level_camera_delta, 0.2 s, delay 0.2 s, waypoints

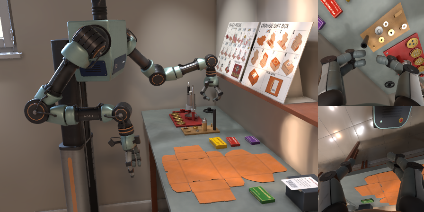R -121 565 1207, 14 99 -1, 12 0 99, 74, tips 0 -46 145, 12 45 147, -12 45 147. L 288 463 1859, 2 100 0, -85 2 52, 20, tips 0 19 129, 12 -18 130, -12 -18 131. Base. Camera 645, -1 25 97, 100 4 0

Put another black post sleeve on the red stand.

R500500500500500499501t500500500i500500500m500500500 L512526482500502502501t500500500i500500500m500500500 B499500500
